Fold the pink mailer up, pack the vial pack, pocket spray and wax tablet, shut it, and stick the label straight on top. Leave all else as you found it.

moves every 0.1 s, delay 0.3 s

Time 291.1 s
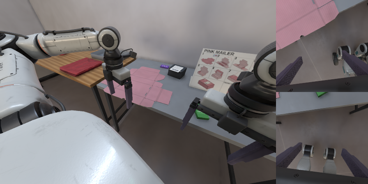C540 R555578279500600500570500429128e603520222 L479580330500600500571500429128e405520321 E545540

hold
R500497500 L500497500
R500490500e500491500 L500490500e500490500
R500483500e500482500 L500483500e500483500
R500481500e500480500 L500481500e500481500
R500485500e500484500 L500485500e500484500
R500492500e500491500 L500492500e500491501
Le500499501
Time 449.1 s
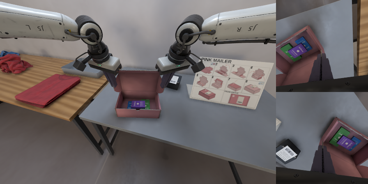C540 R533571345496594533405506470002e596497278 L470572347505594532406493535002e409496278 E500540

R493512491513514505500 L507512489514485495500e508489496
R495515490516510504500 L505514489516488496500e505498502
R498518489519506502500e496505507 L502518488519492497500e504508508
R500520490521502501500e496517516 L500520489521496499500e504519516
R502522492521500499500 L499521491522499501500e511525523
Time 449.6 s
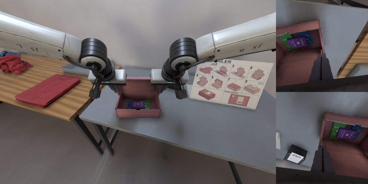C540 R529576341501584554400500501002e592490275 L474577341501584554400500501002e412490275 E500540

R501520493520499498500 L499519493520501501500e518523523
R500513495511499499500 L500512496511501501500
R500505499503500500500 L501504499503500500500
L501500500
hold
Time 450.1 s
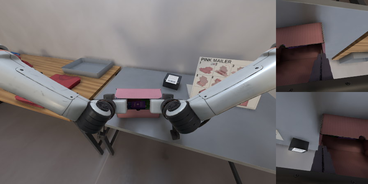C540 R529586335500556583400499501002e585497284 L474587335500556583400501499002e416499284 E500540

R500501500499500500516
hold
R501500500498499499500
hold
R502498498498499499500
R506487487497500500500
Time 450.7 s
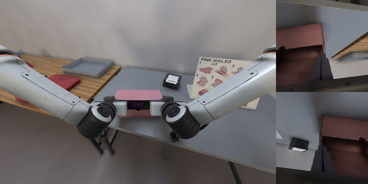C540 R529587335500556583400499501006e585499285 L474587335500556583400501499002e418501285 E500540

R512477476495500499500
R519475481494496494500e534485471
R522477493494492488500e542496471
R517476500496487482500e530496475
R508473501498483478500
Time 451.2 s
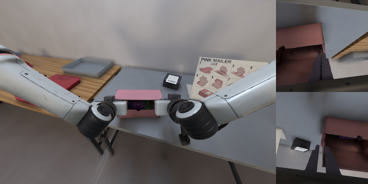C540 R534579328500562579400504497018e594493276 L475587336500556583400501499002e418501285 E500540

R504471501499482476500
R504471501499482476500e504486480
R505471502500482476500e508494484
R505472502500482477500e509499487
R504472501499482476500e509500490
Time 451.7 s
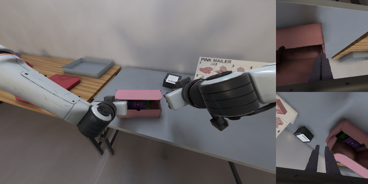C540 R539564328502564576415541468018e603486263 L475587336500556583400501499002e418500285 E500540

R500473501500482476540e502495490
R485482502501482478540e484486498
R467490503502482479540
R453497502503482479540
R448502501503483481540
